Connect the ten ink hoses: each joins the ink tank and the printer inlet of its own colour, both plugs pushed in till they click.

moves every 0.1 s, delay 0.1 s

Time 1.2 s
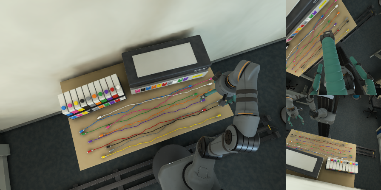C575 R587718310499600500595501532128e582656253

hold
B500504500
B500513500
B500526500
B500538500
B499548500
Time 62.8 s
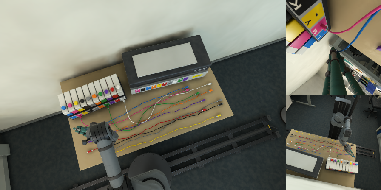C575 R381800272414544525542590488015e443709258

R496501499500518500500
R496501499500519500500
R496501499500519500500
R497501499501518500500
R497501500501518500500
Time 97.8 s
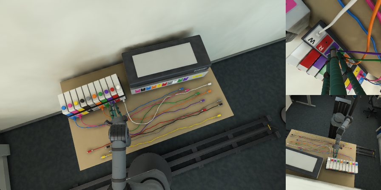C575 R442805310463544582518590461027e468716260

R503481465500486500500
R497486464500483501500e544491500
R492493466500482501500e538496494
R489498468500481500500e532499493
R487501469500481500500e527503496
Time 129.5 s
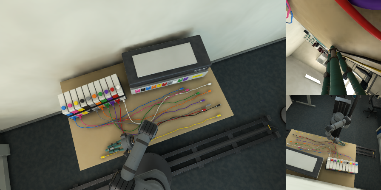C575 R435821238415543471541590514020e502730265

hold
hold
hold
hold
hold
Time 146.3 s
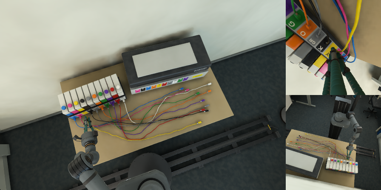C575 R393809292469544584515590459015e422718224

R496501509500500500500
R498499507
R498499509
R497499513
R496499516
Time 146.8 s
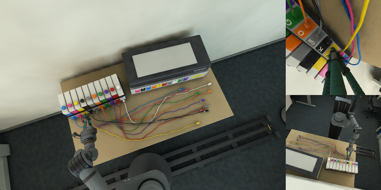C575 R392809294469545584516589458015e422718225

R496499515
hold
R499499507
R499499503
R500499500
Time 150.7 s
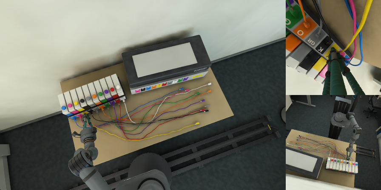C575 R391809295469544584515590459015e422719226

hold
hold
R500499500500500500512
hold
hold
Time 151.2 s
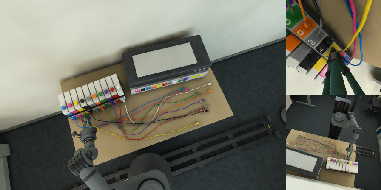C575 R391809295469544584515590459020e422718226

hold
R501500499
R504493491
R508485481500501500500
R516478475500505500500
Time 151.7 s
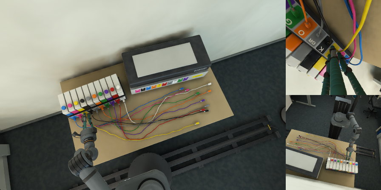C575 R393806291469544584515590459027e423715223

R526475474500509500500
R534479478500513500500
R538484485501516500500
R537489490501516500500
R532493493500515499500
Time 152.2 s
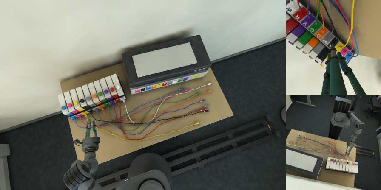C575 R411795281488544589505590456027e424704211

R522496497500511499500
hold
R502500500
hold
hold
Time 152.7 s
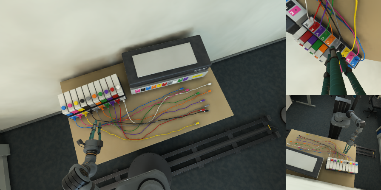C575 R416794280497544590502590456027e424703210

Re496501504
hold
hold
hold
hold
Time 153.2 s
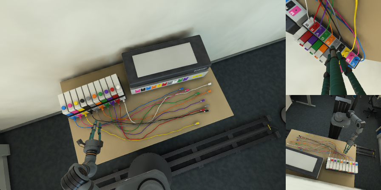C575 R416794280497544590502590456027e423703211

hold
hold
hold
B500496500
B500485500
B500469500
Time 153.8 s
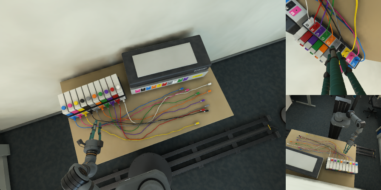C575 R418794280497544590502590456027e425703211

B500456500
B501448500
B501447500
R498501500 B500451500
Re494499507 B500461500
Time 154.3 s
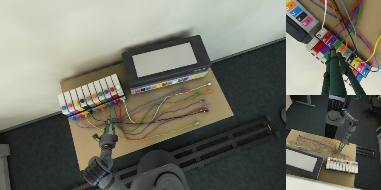C575 R446794290497544590501590456027e450703220

B500476500
B500491500
Re494499507
Re490499510
hold
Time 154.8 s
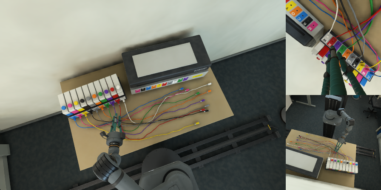C575 R449794291497544590502590456027e454703224

hold
hold
hold
hold
hold
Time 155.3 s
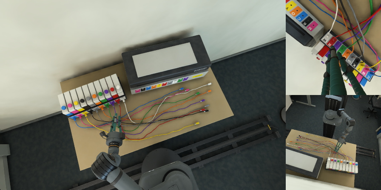C575 R450794291497544590502590456028e453703225

hold
R513501506500503500503
R528502513500507500500
R540504519500510500500
R545504522500511500500
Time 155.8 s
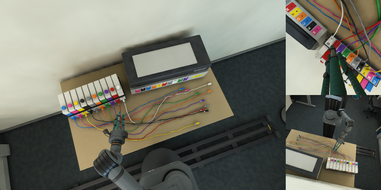C575 R460795296505544590498590456030e457704230

R548504523500512500500
R548504522500512500500
R548504522500512500500
R548504522500512500500
R548504522500512500500
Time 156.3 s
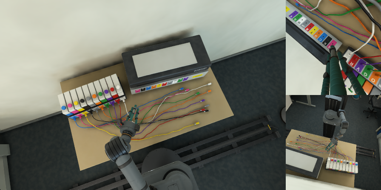C575 R487797309525544586488590458031e468706246

R547504522500511500500
R548504522500512500500
R549504522500512500500
R548504522500512500500
R548503522500512500500
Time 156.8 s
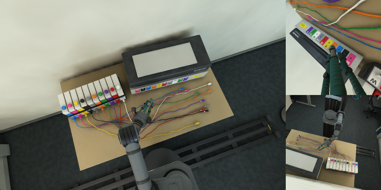C575 R516800323546544577478590462030e482708260

R547504521500511500500
R547504521500511500500
R547504521500512500500
R545506521500512500500
R542511520500512500500
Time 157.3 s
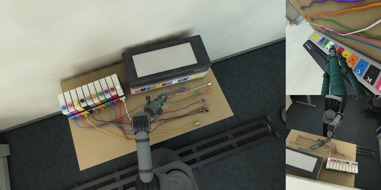C575 R539803334561544566470590468030e496712273

R537515518500512500500
R528519513500511500500
R518521509500509500500
R507513505501505500500
R501504501
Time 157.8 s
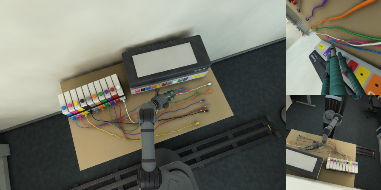C575 R552812341572543554465590474030e500724282

R499500499500500501500
hold
hold
R507502506
R515503511
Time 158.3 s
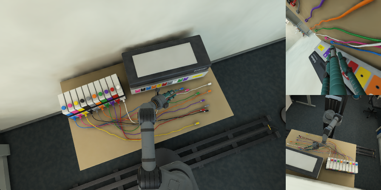C575 R553812342572544554465590474030e501724283

R519505514
R519506514500500500500
R518505513
R517505512500500500500
R516506510
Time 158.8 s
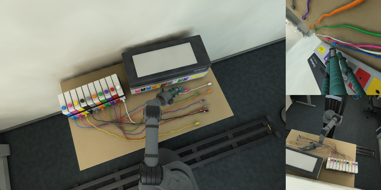C575 R563815349573544553465590474030e509728287

R515508508
R509511505
R505512502
R502509499
R501503498500500500497
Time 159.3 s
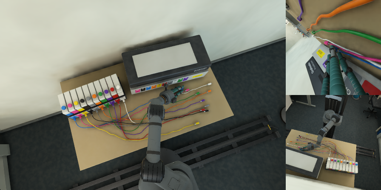C575 R568820352573544553465590474030e513733289

R500502498
R500503499500500500470
R500503499
hold
hold
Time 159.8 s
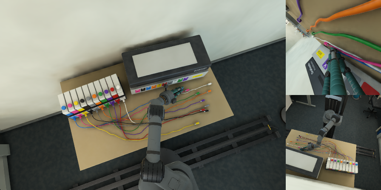C575 R568821351573544553465590474016e513734289

hold
hold
hold
hold
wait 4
R498485498500496500500
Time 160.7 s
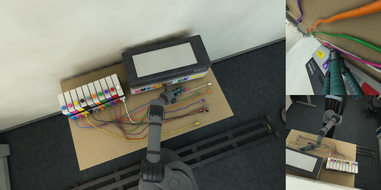C575 R568821351573544553465590474015e513734289

R493470496500492500500
R485462492500489501500
R477463488500485500500
R471473486500483500500
R467485484500482500500
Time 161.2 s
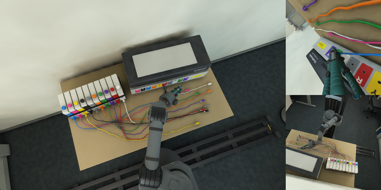C575 R561805346560544567470590467015e514714279

R464493483500481499500
R463497482500481500500
R461499482500481500500
R461499481500481500500
R462499481500481501500
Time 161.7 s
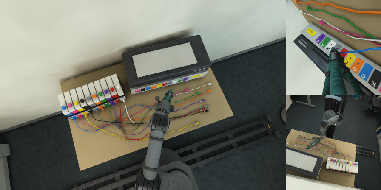C575 R539802335530545584485589458015e516710270

R462499482500481501500
R462499482500480500500
R463499483500481500500e515502500
R466501488500482500500
R470504494500482500500
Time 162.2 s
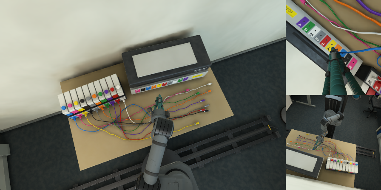C575 R521801326503545589499589455015e522709267

R475507502500482501500
R480509509500484501500
R486512516500486500500
R491512518500489500500
R496508512500493500500
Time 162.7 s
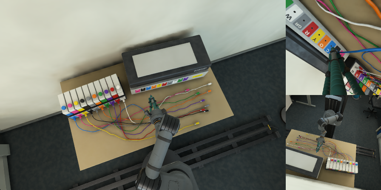C575 R509806331476545586512589457015e529714273

hold
hold
hold
hold
hold
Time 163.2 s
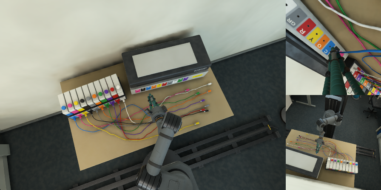C575 R509807332474545585513589457015e530715273

hold
hold
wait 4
R500503508500501500500
R499506516
R497505519
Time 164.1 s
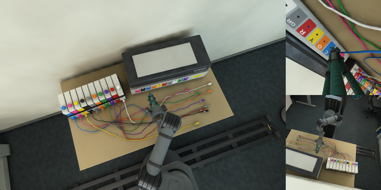C575 R508809336475545586513589457015e529716275

R497502517
R497500512500501500500
R498500508
R498500507
R499500509
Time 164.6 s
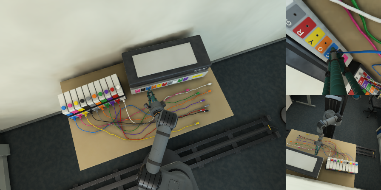C575 R507809341475545586512589456015e526716277

R498500512
R498500515
R498500514
hold
R499499506
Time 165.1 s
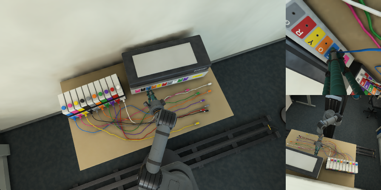C575 R507809343475546585512589455015e525716278

R500499502
R501499499
R501499497
hold
R501499497
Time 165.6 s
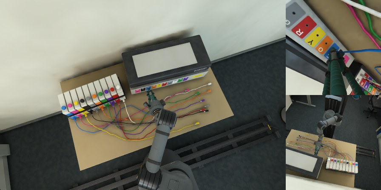C575 R507809343475545586512589457015e525717278

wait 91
R500499499
hold
hold
hold
R500500500
hold
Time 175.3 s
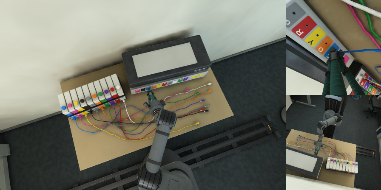C575 R507809343475545586512589457015e525717278

hold
hold
R500500500500500500512
hold
hold
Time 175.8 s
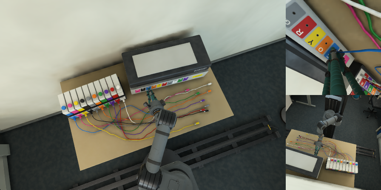C575 R507809343475545586512589457023e525717278

hold
R500499499
R503492491500502500500
R508483481500505500500
R515480478500510500500
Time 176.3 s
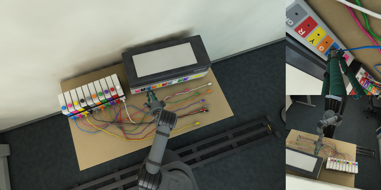C575 R508805339478545587511589456027e525713275

R521482481500515500500
R524488489500517500500
R526495497500518500500
R528501503501518500500
R528503506501518499500
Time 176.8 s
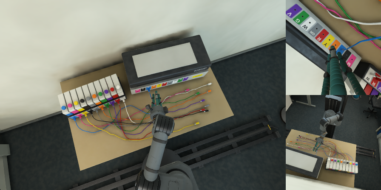C575 R522800334505545589497589455027e519708270

R527504506500518499500
R527504505500518500500
R527504505500518500500
R528504506500519500500
R528504506500519499500
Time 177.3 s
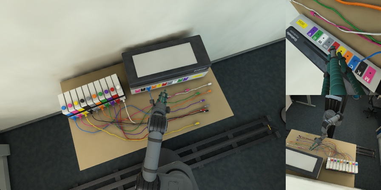C575 R538802337537544582481590460027e511710271

R527504505500518499500
R527504505500518500500
R527504505500518500500
R527504505500518500500
R526505505500518500500
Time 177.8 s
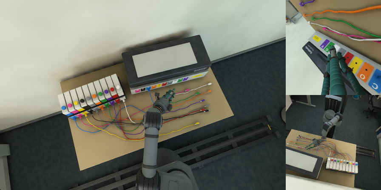C575 R553804340562544565469590468027e507714277

R525506505500517499500
R523509504500516499500
R521512504500516500500
R519515504500515500500
R515517504500513500500
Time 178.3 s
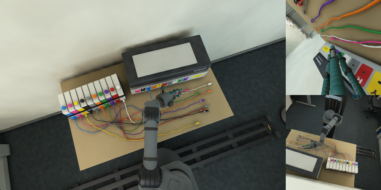C575 R564811343579544543462590479027e506724285

R511516503500510500500
R506510501500506500500
hold
R500500500
hold
